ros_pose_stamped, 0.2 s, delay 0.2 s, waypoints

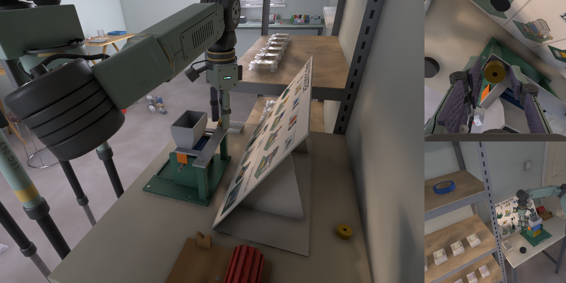R 577 126 142, 0 0 -100, 58 -81 0, 38. Base. Camera 753 -410 435, -30 78 -54, 94 33 -5
pose: {position: {x: 0.5772, y: 0.1259, z: 0.1416}, orientation: {x: 0.952, y: 0.305, z: -0.001, w: 0.000}}
gripper: {position: 0.0376}
base: {forward: 0.0000, left: 0.0000, turn_left: 0.000}

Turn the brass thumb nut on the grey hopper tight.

pose: {position: {x: 0.5771, y: 0.1260, z: 0.1423}, orientation: {x: 0.921, y: 0.390, z: -0.001, w: 0.000}}
gripper: {position: 0.0167}
base: {forward: -0.0001, left: 0.0000, turn_left: 0.000}
